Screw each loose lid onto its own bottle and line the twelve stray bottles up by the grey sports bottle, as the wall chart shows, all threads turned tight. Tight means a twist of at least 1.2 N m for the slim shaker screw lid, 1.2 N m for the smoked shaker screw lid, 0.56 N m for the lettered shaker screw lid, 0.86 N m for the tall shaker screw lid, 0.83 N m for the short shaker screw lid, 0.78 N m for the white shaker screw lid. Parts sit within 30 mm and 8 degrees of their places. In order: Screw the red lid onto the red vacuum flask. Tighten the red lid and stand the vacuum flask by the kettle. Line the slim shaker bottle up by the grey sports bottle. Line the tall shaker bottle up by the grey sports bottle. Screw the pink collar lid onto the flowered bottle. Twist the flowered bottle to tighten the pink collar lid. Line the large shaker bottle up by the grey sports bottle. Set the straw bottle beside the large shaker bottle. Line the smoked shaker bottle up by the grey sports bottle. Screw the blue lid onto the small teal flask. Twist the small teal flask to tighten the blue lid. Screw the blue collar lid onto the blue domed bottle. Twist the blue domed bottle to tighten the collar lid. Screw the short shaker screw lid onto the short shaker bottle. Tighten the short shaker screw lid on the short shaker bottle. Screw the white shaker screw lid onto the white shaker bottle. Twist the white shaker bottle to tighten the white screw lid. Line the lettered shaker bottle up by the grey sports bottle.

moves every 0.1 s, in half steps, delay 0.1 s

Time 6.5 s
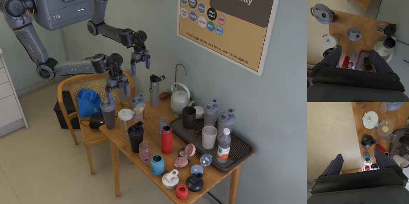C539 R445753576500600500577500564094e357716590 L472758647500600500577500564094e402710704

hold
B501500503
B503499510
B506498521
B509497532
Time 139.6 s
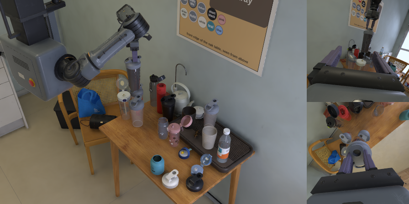C539 R469738650500600500508500400034e473653578 L377765663598483509509500400094e253730679

R584530531500516500500e500524533
R564552525500514500500e504532529
R544572517500512498500e509540524
R521592508500510498500e515548517
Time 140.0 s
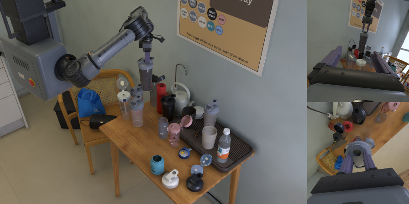C539 R484748656500600499497499400034e474660585 L378765663598483509509500400094e253730679

R505602503502510500500e518552514
R500606500500508500500e518558514
R498604500500504500500
R498594502e514566511
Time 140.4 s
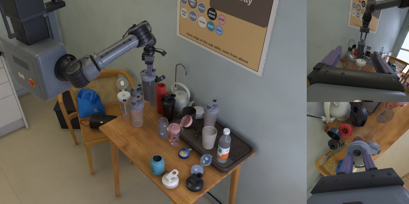C539 R485768656500600499492499400034e477669587 L377765663598483509509500400094e253729679

R498578500e511558508
R500554498
R500532500
R500514502
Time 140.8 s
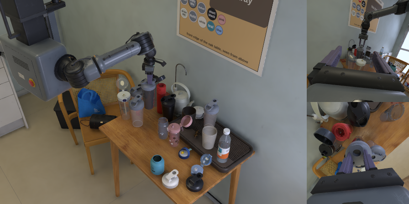C539 R485784656500600500491500400034e479682590 L377765663598483509509500400094e253730679

hold
R500498500
hold
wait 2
R500508500
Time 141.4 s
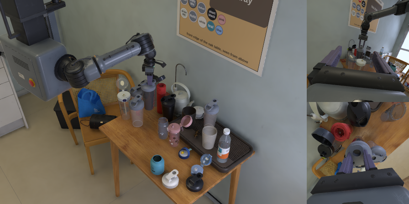C539 R484785656500600500491500400034e479682590 L377765663598483509509500400094e253730679

R500520500500502500500
R498538500
R498550500500502500500
R498552500
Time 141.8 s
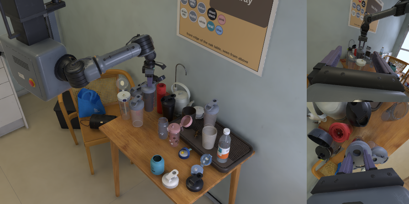C539 R484791656500600500490500400034e479687591 L377765663598483509509500400094e253730679

R500548500
R500538500
R500526500
R502516500
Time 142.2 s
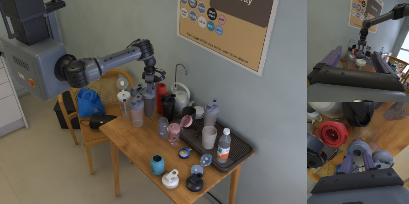C539 R484801656500600500490500401034e478693593 L377765663598483509509500400094e253730679

R500512498
hold
hold
hold
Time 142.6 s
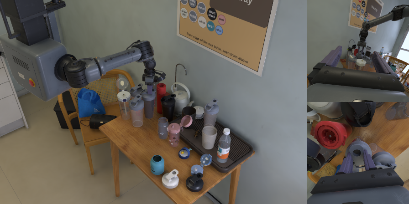C539 R484803656500600500490500401034e478694593 L377765663598483509509500400094e253730679

R500502500500500500523
hold
hold
hold
hold
